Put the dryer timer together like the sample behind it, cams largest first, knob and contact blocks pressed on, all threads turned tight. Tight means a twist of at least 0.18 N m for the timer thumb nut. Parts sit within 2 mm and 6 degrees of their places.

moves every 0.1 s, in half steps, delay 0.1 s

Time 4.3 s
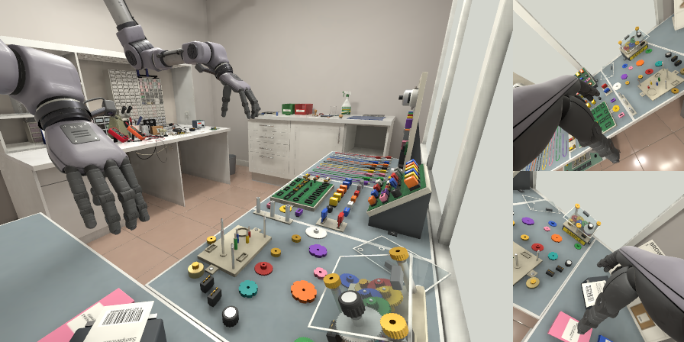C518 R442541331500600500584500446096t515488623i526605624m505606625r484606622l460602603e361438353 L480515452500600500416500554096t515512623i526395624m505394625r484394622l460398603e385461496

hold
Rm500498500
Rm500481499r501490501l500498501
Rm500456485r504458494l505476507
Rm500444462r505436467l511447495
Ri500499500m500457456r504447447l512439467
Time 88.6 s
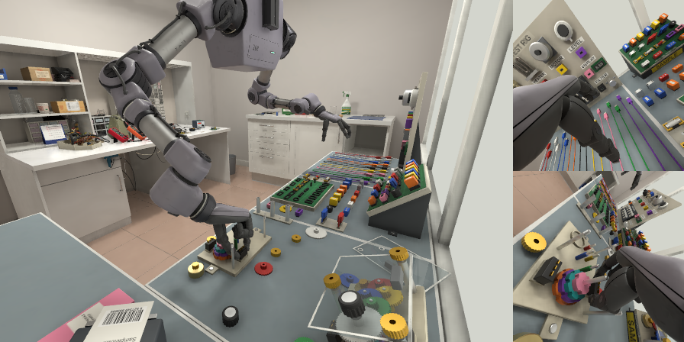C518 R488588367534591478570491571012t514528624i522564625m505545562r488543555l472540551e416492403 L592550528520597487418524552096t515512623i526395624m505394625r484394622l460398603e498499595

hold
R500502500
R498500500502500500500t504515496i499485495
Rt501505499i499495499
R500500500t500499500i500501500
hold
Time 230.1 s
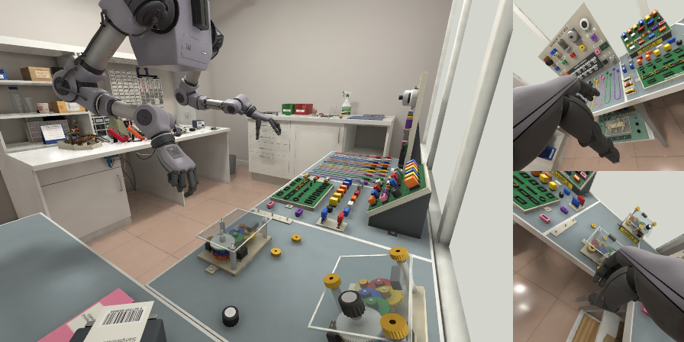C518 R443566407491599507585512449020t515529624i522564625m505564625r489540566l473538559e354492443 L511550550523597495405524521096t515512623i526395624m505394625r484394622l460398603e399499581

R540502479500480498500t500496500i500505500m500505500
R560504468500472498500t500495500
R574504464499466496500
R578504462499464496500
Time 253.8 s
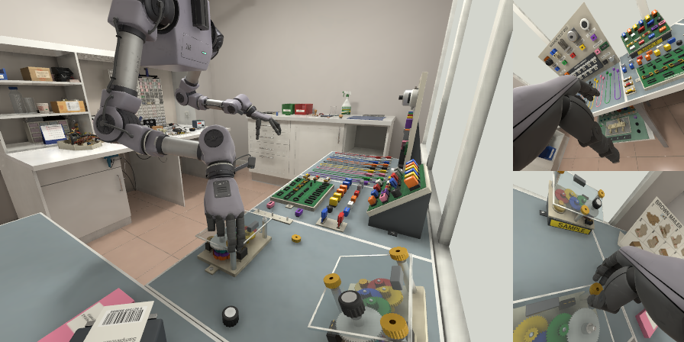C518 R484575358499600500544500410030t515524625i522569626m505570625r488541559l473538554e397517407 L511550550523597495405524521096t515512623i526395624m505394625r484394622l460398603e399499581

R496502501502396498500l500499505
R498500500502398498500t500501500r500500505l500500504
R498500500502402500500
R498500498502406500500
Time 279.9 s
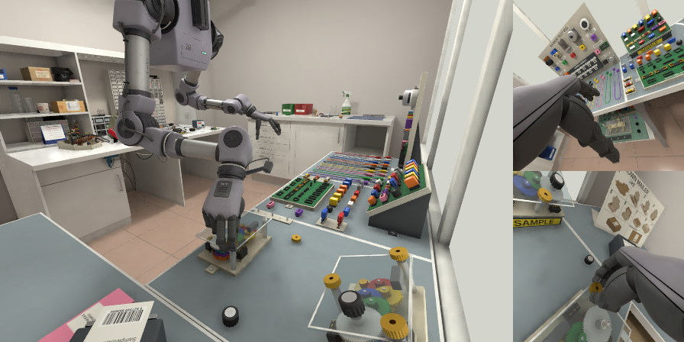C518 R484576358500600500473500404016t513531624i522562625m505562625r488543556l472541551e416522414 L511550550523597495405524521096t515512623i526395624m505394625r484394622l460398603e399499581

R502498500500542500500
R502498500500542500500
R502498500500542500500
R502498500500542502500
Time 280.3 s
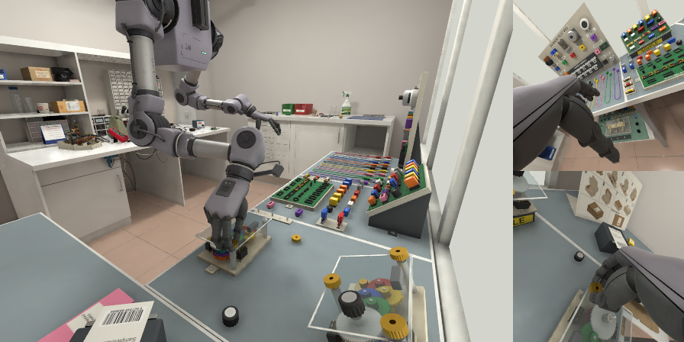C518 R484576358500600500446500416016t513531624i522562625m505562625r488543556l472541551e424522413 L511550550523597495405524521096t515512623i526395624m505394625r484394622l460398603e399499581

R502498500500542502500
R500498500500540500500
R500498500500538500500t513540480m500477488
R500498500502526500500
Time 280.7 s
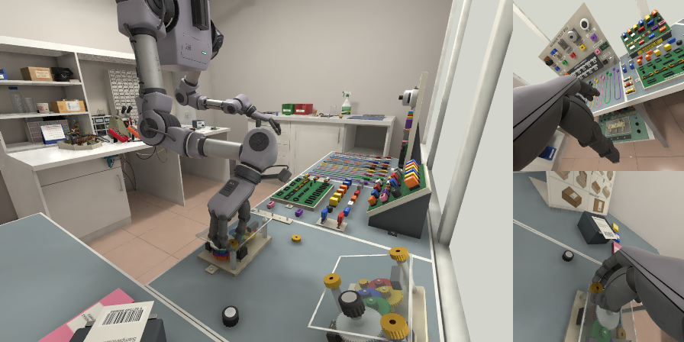C518 R484576357500600499426500433016t511531624i522562625m505563626r488543556l472541551e430521412 L511550550523597495405524521096t515512623i526395624m505394625r484394622l460398603e399499581

hold
hold
hold
Rt507522493i499490497m500488495
Rt499500500i500499500m500499500
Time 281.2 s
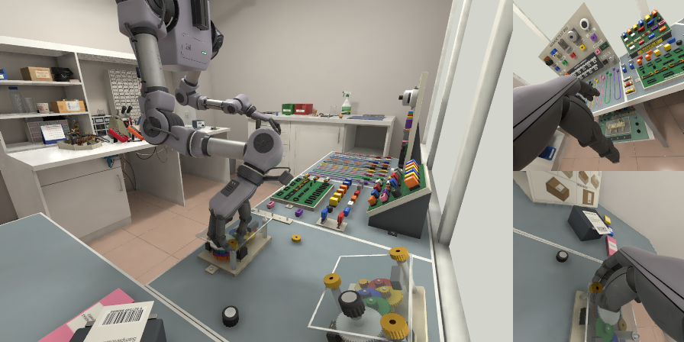C518 R484576357500600500419500441017t512531624i522562625m505563626r488543556l472541551e432521410 L511550550523597495405524521096t515512623i526395624m505394625r484394622l460398603e399499581

Rt500499500i500501500m500501500
hold
Rt501500499i500501499m500500499
Rt501500500i500501500m500500499
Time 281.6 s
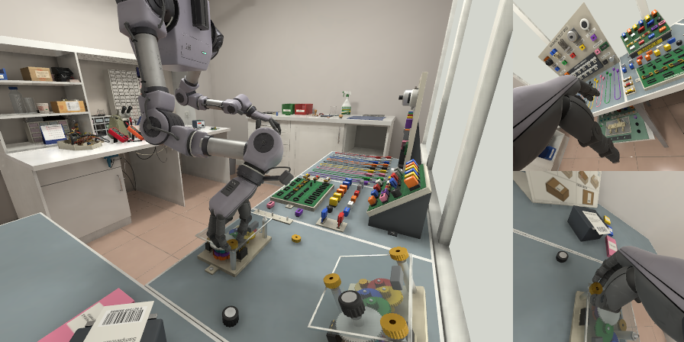C518 R484576357500600500419500442022t512528624i522565625m505565626r488543556l472541551e432521410 L511550550523597495405524521096t515512623i526395624m505394625r484394622l460398603e399499581

Rt501496500i500504500m500504500
Rt502494500i501507500m500505499r500498505l500498504
Rt502496500r500499505l500499504
Ri500502500m500501499r500500506l500499504
Rt501501500i500498500m500499500r500499506l500499505
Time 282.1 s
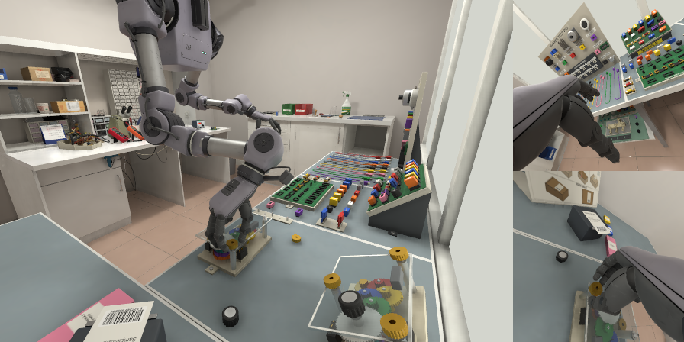C518 R484576358500600500419500442032t514524624i523571625m505570625r488541559l473539554e432521410 L511550550523597495405524521096t515512623i526395624m505394625r484394622l460398603e399499581

R500498500
R502498500500486500500t501501500l500499504
R502498500500464500500r500500501
R498500502500440500500r500500501
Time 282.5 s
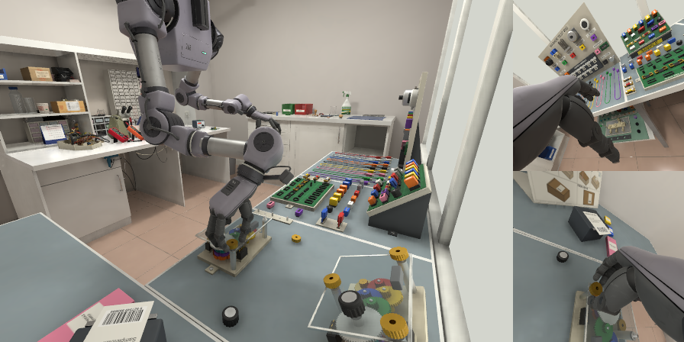C518 R484575357500600500421500438029t514525624i522569625m505569625r489540565l473538559e432521410 L511550550523597495405524521096t515512623i526395624m505394625r484394622l460398603e399499581

R498500500500418500500
R500500500500406500500
R500498502498402500500
R500498502498402498500
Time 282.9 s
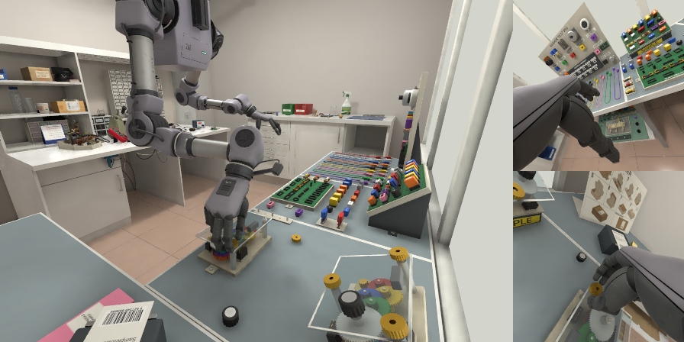C518 R484575358499600501475500403029t515525624i522569625m505569625r489540566l473538560e413522414 L511550550523597495405524521096t515512623i526395624m505394625r484394622l460398603e399499581

R498498502500404498500
R498498500502414498500
R500498500502430498500
R500500500500454498500
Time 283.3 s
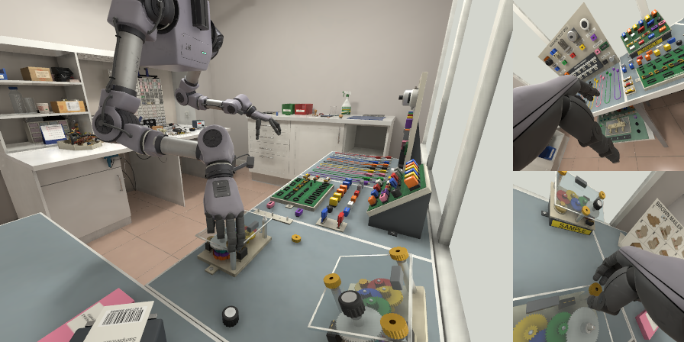C518 R484575358499600500535500406029t515525624i522569625m505569625r489540566l473538560e399518409 L511550550523597495405524521096t515512623i526395624m505394625r484394622l460398603e399499581

R500500500500478498500
hold
hold
hold
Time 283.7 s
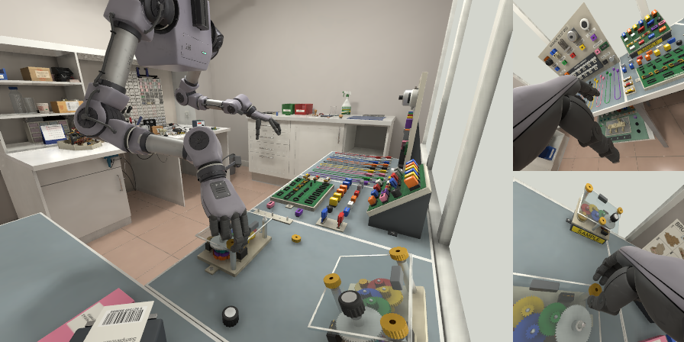C518 R484575358500600500554500416029t515525624i522569625m505569625r489540566l473538560e394515405 L511550550523597495405524521096t515512623i526395624m505394625r484394622l460398603e399499581

hold
hold
R498502500
hold
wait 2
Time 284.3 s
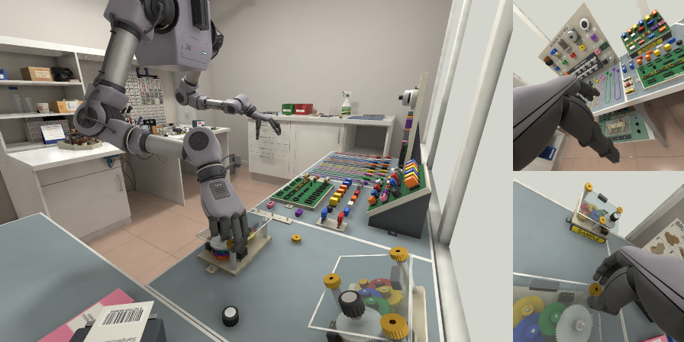C518 R484575358500600500554500416029t515525624i522569625m505569625r489540566l473538560e393515405 L511550550523597495405524521096t515512623i526395624m505394625r484394622l460398603e399499581

R504488503i500501500
R509476507500498500500
R518476512500490500500
R527484519500480500500
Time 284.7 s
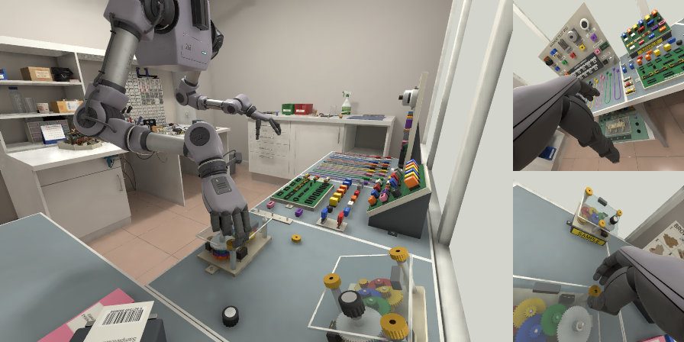C518 R485572359500600500555500416030t515525624i522569625m505569625r489540566l473538560e393515405 L511550550523597495405524521096t515512623i526395624m505394625r484394622l460398603e399499581

R540490529502472500500
R551492536500466500500
R558492539500462500500
R554496539500462500500
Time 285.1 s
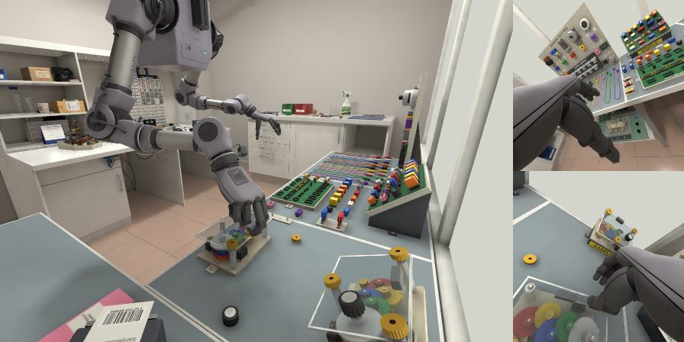C518 R496570367500600500575500433030t515525624i523570625m505569625r489540566l473538560e400518408 L511550550523597495405524521096t515512623i526395624m505394625r484394622l460398603e399499581

R547500536500466500500
R545506533500470500500
R545512533502470500500
R547516532502468500500
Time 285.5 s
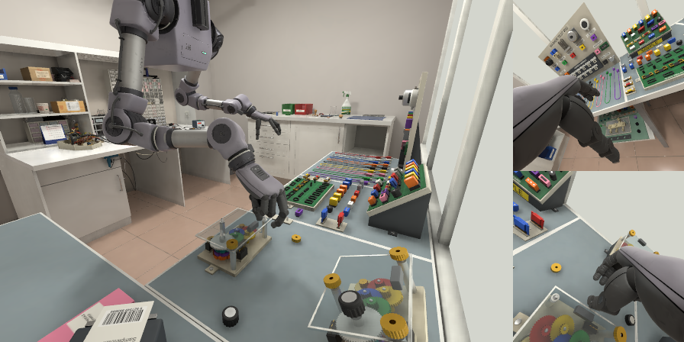C518 R506571374500600500589500454030t515525624i523570625m505569625r489540566l473538560e408521413 L511550550524597495405524521096t515512623i526395624m505394625r484394622l460398603e399499581

R551524536500466500500
R556532539500464500500
R556536541500464500500
R551536538500464500500
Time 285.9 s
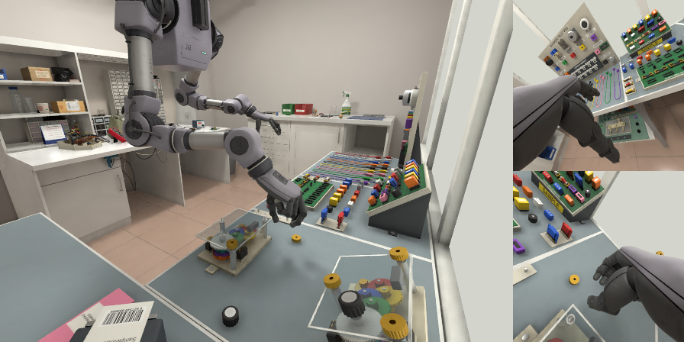C518 R518578383499600500598501479030t515525624i523570625m505569625r489540566l473538560e420523417 L511550550524597495405524521096t515512623i526395624m505394625r484394622l460398603e399499581

R542530531500470498500
R531520522502480498500
R516510512502490500500
hold
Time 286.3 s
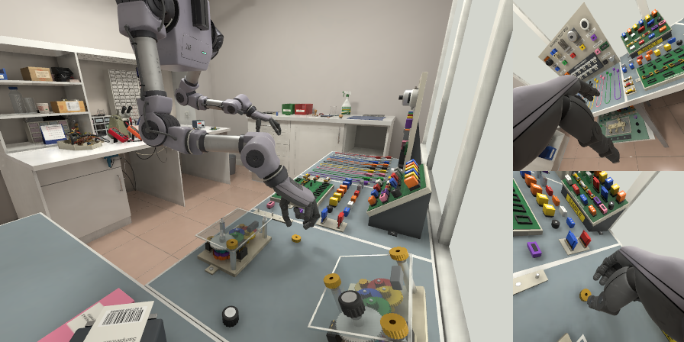C518 R525582388500600500600500495030t515525624i523570625m505569625r489540566l473538560e427523418 L511550550524597495405524521096t515512623i526395624m505394625r484394622l460398603e399499581

hold
hold
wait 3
R498518498
R498536498
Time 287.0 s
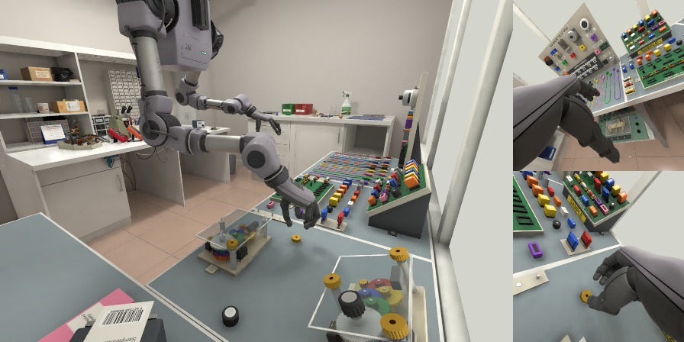C518 R525582388500600500600500495030t515525624i523570625m505569625r489540566l473538560e427523418 L511550550523597495405524521096t515512623i526395624m505394625r484394622l460398603e399499581

R498540498
R498534500
R498528500
R498524500
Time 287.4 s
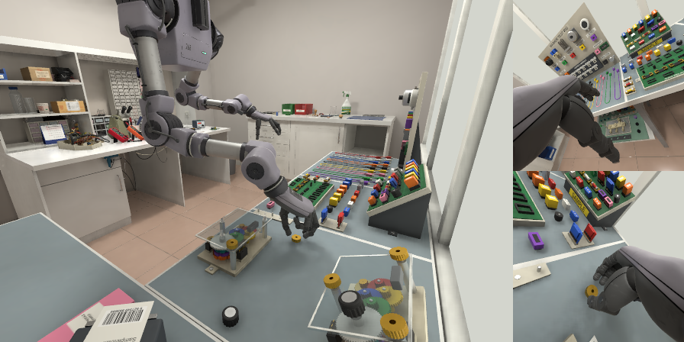C518 R524591387500600501600500495030t515525624i523570625m505569625r489540566l473538560e429523418 L511550550523597495405524521096t515512623i526395624m505394625r484394622l460398603e399499581

R500514500
hold
hold
Rt500501500i500499500m500499500
Rt500504500i500496500m500495500
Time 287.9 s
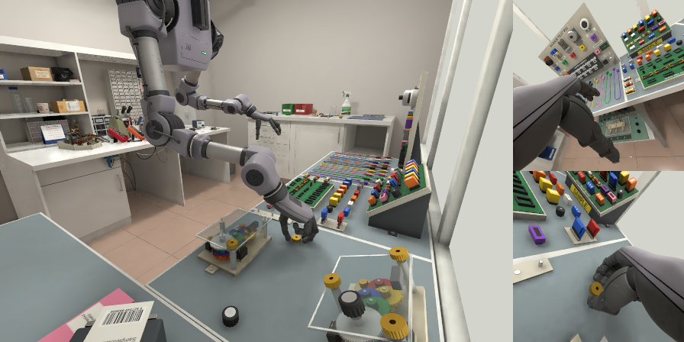C518 R524593387500600500600500495030t515525624i523570625m505569625r489540566l473538560e430523419 L511550550523597495405524521096t515512623i526395624m505394625r484394622l460398603e399499581

hold
Rt500504500i500496500m500495500
Rt500504500i500496500m500495500
Rt500499500i500496500m500500501
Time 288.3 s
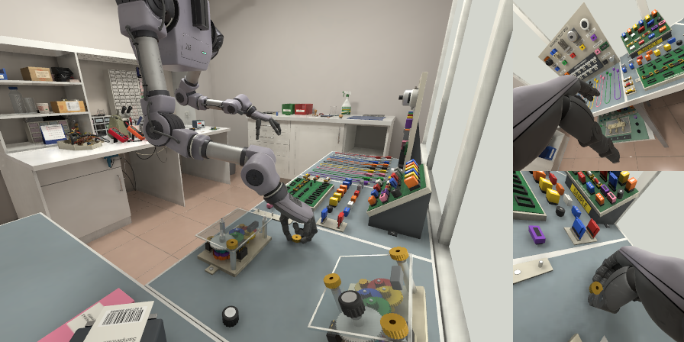C518 R524593387500600500600500495021t515528624i522565625m505564625r489540566l473538560e430523419 L511550550523597495405524521096t515512623i526395624m505394625r484394622l460398603e399499581

Ri500496500m500501500
Rt500505499i500499500m500497499
Rt501514497i500497499m500494498r500500498l500500498
Rm500493498r500500497
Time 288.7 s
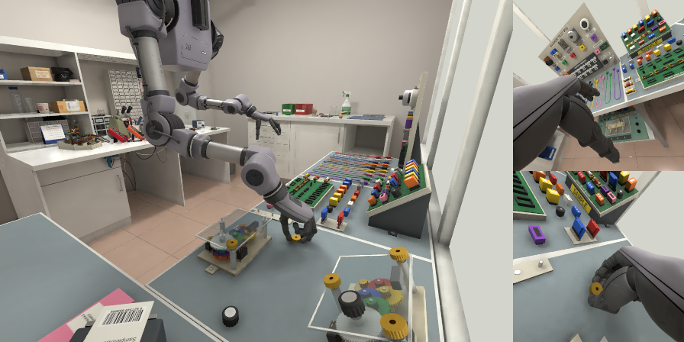C518 R524593387500600500600500495020t515528624i522563625m505563625r489540566l473538559e430523419 L511550550523597495405524521096t515512623i526395624m505394625r484394622l460398603e399499581

Rt501514496i500495498m500493497l500500497
Ri500494498r500500497
Rt501513496m500492497r500500497l500500498
Rt501513496i499493498l500500498
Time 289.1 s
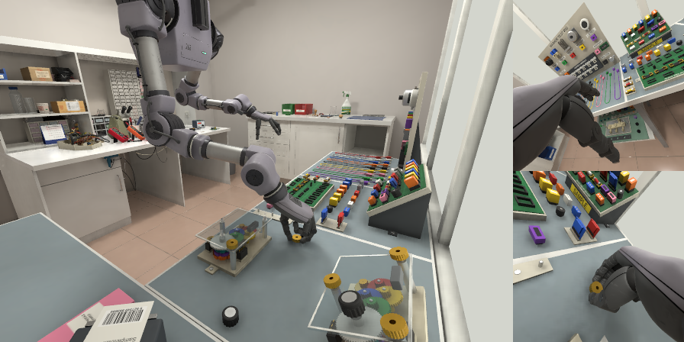C518 R524593387500600500600500495018t515530624i522564625m505563625r489540562l473538556e430523419 L511550550523597495405524521096t515512623i526395624m505394625r484394622l460398603e399499581

Rt501514496m500492497r500500497l500500498
R500498500l500500498
R498486500r500501497l500501498
R494472501498502500500l500501498
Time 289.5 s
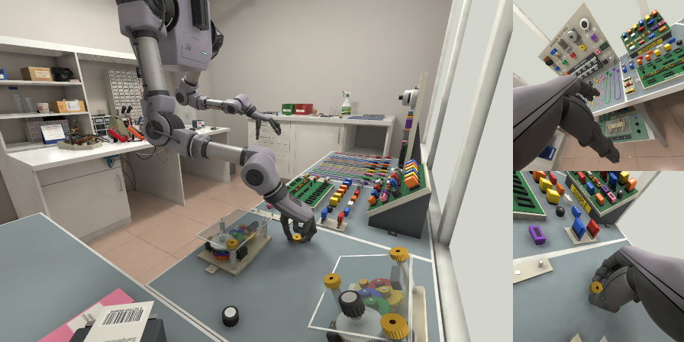C518 R524593387500600500600500495018t515530624i522563625m505563625r489540559l473538554e430523419 L511550550523597495405524521096t515512623i526395624m505394625r484394622l460398603e399499581

R486458500498508500500r500501498l500501498
R476450501500516500500
R466442502500524500500
R462438503500526500500t502516495i499492498m500491496r500501499l500501499
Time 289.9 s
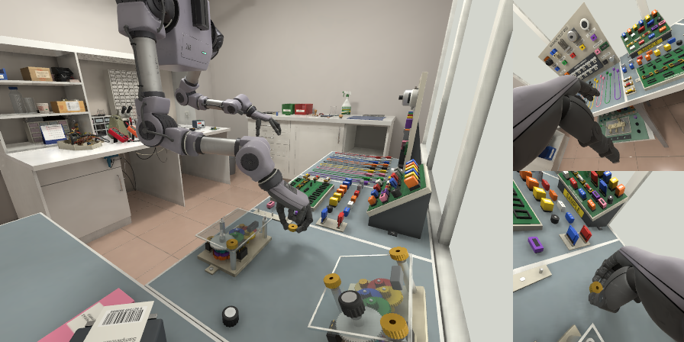C518 R519581388500600500599500484018t515530624i522563625m505563625r488541557l472539552e421523421 L511550550523597495405524521096t515512623i526395624m505394625r484394622l460398603e399499581

R464448503500522500500t502518494i499491497m500490495
R470462502500518500500r500501499
R478478501500514500500m500490496
R484488500500512500500
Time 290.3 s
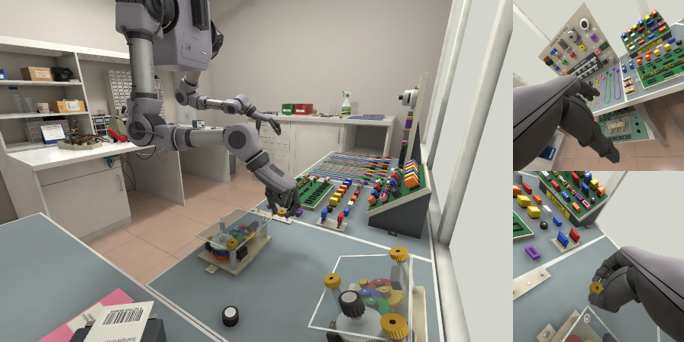C518 R513573388501600500595499470018t515530624i522563625m505562625r488543556l472540551e414524424 L511550550523597495405524521096t515512623i526395624m505394625r484394622l460398603e399499581

R480492501500514500500
R474494503500518500500
R468496504500522500500
R468496502500524500500
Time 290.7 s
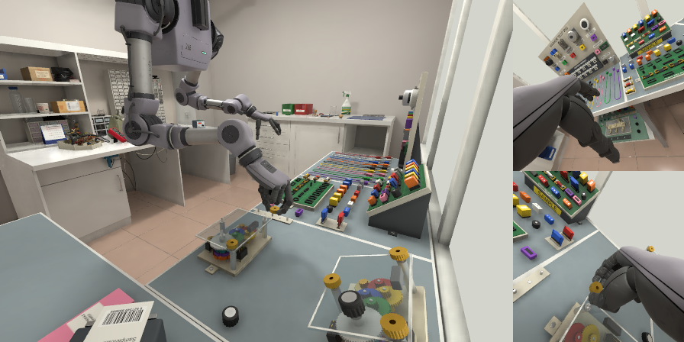C518 R507571389501600500590499457018t515530624i522563625m505562625r488543556l472540551e409523427 L511550550523597495405524521096t515512623i526395624m505394625r484394622l460398603e399499581

R472498502500520500500
R480502501498514500500
R488510502498508500500
R492514501500504500500
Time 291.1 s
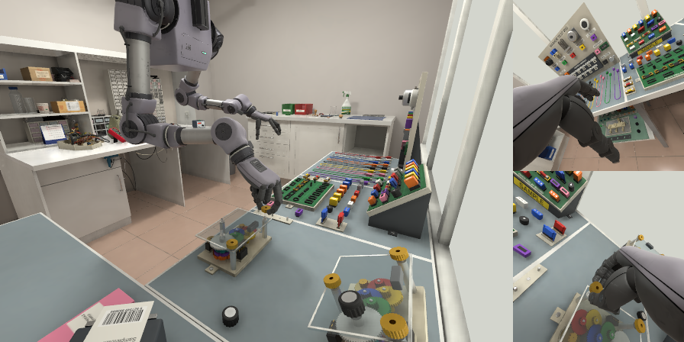C518 R503572389501600499585499447018t515530624i522563625m505562625r488543556l472540551e406523431 L511550550523597495405524521096t515512623i526395624m505394625r484394622l460398603e399499581

R496510501
hold
hold
hold
hold
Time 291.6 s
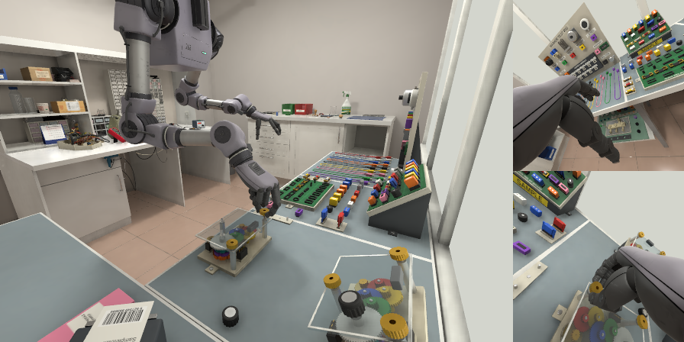C518 R502573389501600499585499447018t515530624i522563625m505562625r488543556l472540551e405523431 L511550550523597495405524521096t515512623i526395624m505394625r484394622l460398603e399499581

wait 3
R502502498
R502504498
R500506500
R500508500
R500512500
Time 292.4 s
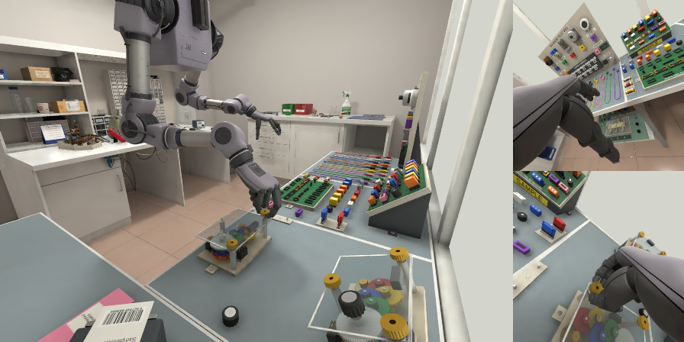C518 R502574389501600499585499447018t515530624i522563625m505562625r488543556l472540551e406523431 L511550550523597495405524521096t515512623i526395624m505394625r484394622l460398603e399499581

R500510500
R500506500
hold
hold
R500500500
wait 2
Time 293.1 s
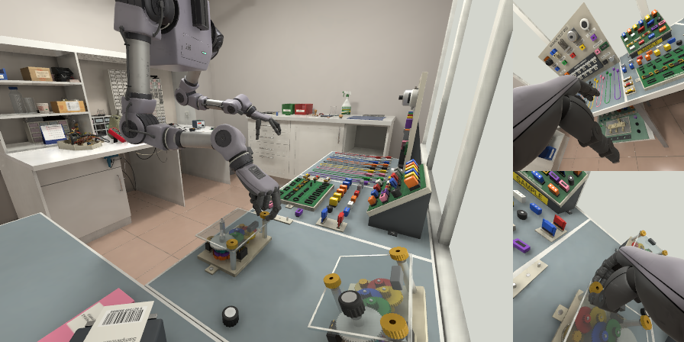C518 R502575389501600499585499447018t515530624i522563625m505562625r488543556l472540551e406523431 L511550550523597495405524521096t515512623i526395624m505394625r484394622l460398603e399499581

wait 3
R502498502500512500500
R502498502502524500500
R502498502502532500500
R502498502500540500500
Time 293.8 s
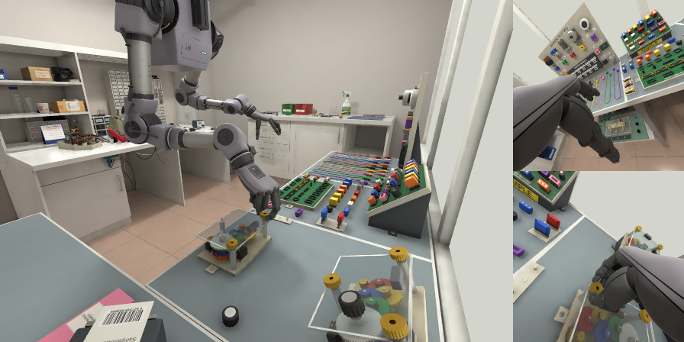C518 R503575389501600500576499434018t515530624i522563625m505562625r488543556l472540551e408523434 L511550550523597495405524521096t515512623i526395624m505394625r484394622l460398603e399499581

R504500501500564500500
R504500499500588500500
R504498499500602500500
R502498500500606500500
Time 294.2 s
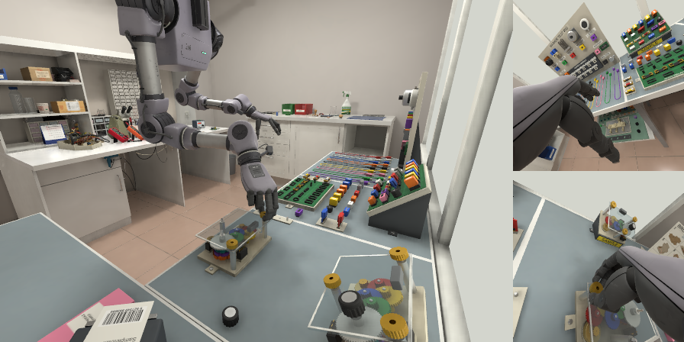C518 R503575389500600500536500407018t514530624i522563625m505563625r488543556l472540551e415523440 L511550550523597495405524521096t515512623i526395624m505394625r484394622l460398603e399499581

R502498500500604500500
R504500499500606502500
R502500500500606502500
R502498500500602500500
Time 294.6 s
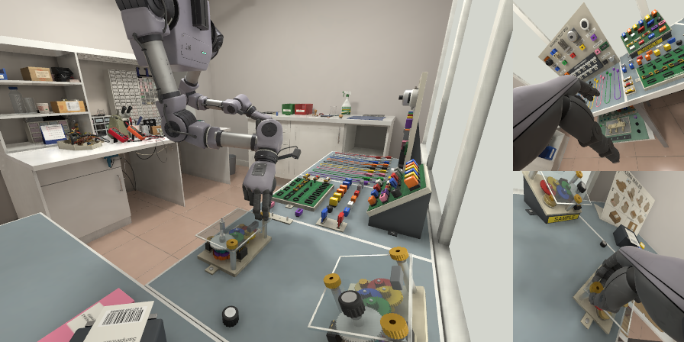C518 R503575388501600500451500413018t514530624i522563625m505563625r488543556l472540551e439522439 L511550550524597495405524521096t515512623i526395624m505394625r484394622l460398603e399499581

R502498498500586500500
R502498498500564502500
R502498500502538502500
hold
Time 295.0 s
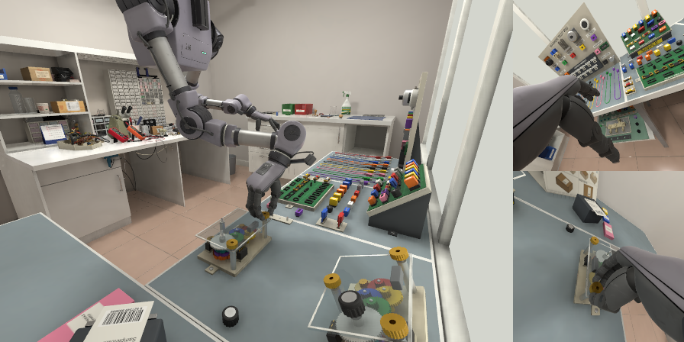C518 R503575388500600499416500446018t514530624i522563625m505563625r488543556l472540551e449519433 L511550550524597495405524521096t515512623i526395624m505394625r484394622l460398603e399499581

hold
R502498500500500500500
R502498500500496500500t502514496i500494498m500492496
R502498500500472500500t501505499i500498500m500497499
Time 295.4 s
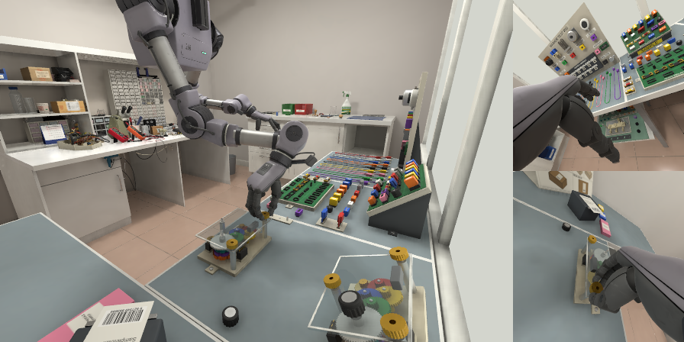C518 R503575388500600500416500445018t514530624i522563625m505563625r488543556l472540551e450519433 L511550550523597495405524521096t515512623i526395624m505394625r484394622l460398603e399499581

R502498500500442500500t500499500i500501500m500501500
R502498500500416498500
R502500502500402498500t500499500
R502500502500396500500t500499500i500501500m500500499
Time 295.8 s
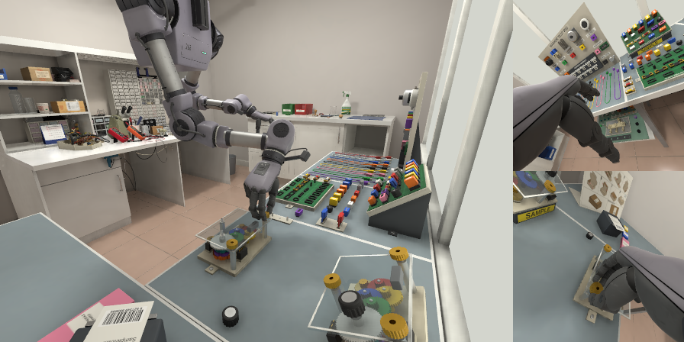C518 R503575388500600500459500409022t515528624i522565625m505565626r488543556l472540551e437522440 L511550550523597495405524521096t515512623i526395624m505394625r484394622l460398603e399499581

R500500502500392500500t500497500i500503500m500502500
R498502502500394498500t499496500m500503500
R498502502500396498500t500498500i500501500m500502500
R498502502500394500500i500501500m500502500r500499503l500499502
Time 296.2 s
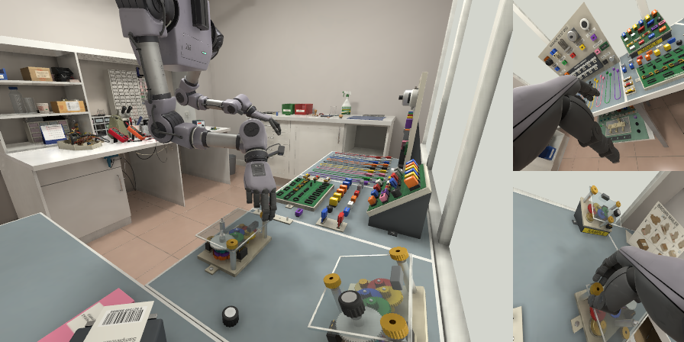C518 R503575389500600500536500407028t514525624i522567625m505568626r488543556l472540551e418523441 L511550550523597495405524521096t515512623i526395624m505394625r484394622l460398603e399499581

R498500500500394500500r500498506l500498505
R496500501500394498500i500502500r500498508l501498506
R496502501502394498500l500499505
R498502500502394500500r500500504l500499504
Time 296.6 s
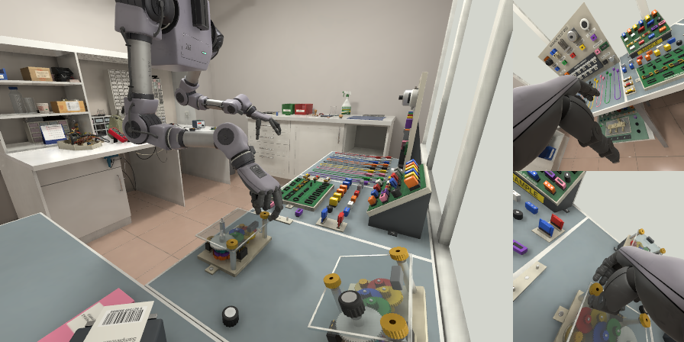C518 R503575389500600499588500452028t515525624i522568625m505569626r489540562l473538556e407523432 L511550550523597495405524521096t515512623i526395624m505394625r484394622l460398603e399499581

R498500498502394500500t500499500r500500503l500500502
R498500500504392501500
R498500498504392501500
R498500498504396501500
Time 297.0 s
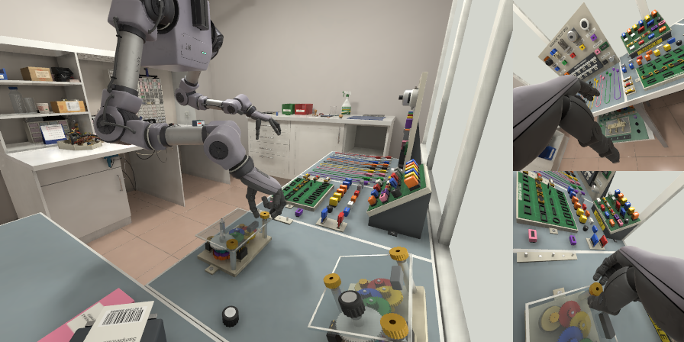C518 R502575389500600498592500538029t515525624i522569625m505569626r489540566l473538559e405518403 L511550550523597495405524521096t515512623i526395624m505394625r484394622l460398603e399499581

R498500498502394502500
R498500498502392502500
R500498498502394502500t500501500m500497499
R500498500502394504500t500504500i500497500m500494499
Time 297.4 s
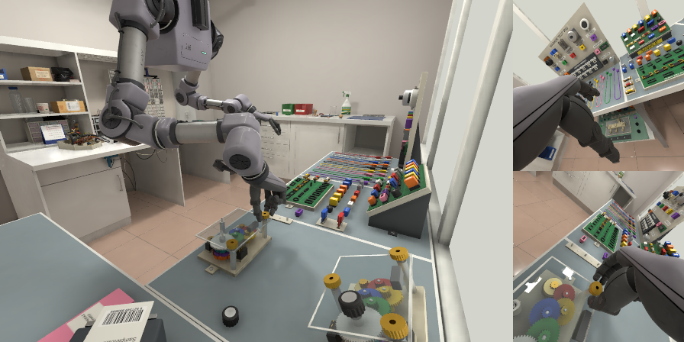C518 R502575388502600498538501593029t515525624i522569625m505568626r489540566l473538559e421516394 L511550550524597495405524521096t515512623i526395624m505394625r484394622l460398603e399499581

R500498500502398504500
R500498500502414504500t500504500i500496500m500496500
R498498500502438504500t500504500i500496500m500501500
R496498501501492504500i500501500
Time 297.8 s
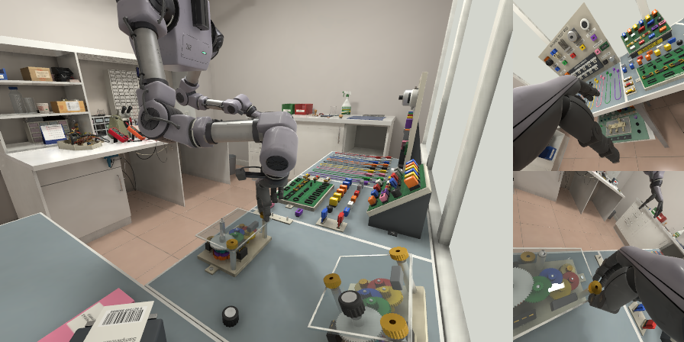C518 R503575388502600500480501598022t515528624i522566625m505564625r489540566l473538559e437516398 L511550550524597495405524521096t515512623i526395624m505394625r484394622l460398603e399499581

R498500500501546504500t501503499i500499499m500498499
R496500501500582502500t501510497i500496499m500494498r500500497l500500498
R498500502500600500500t502516495i499492498m500491497
R499500504502606500500t502518494i499491498m500491497r500500497l500500497
